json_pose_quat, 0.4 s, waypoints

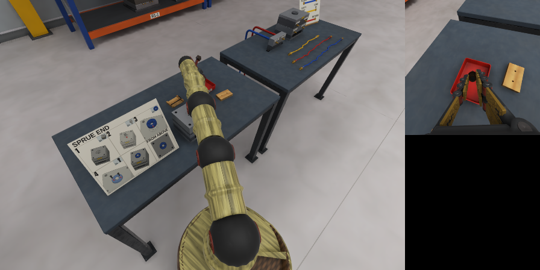R 761 -691 108, 16 -62 -77, -97 -25 0, 18. Camera 30 127 910, 41 -46 -79, -75 -66 0
{"arm": {"position": [0.761, -0.691, 0.108], "rotation": [0.208, 0.743, -0.576, 0.270], "gripper": 0.018}}

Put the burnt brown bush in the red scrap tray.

{"arm": {"position": [0.763, -0.695, 0.096], "gripper": 0.010}}
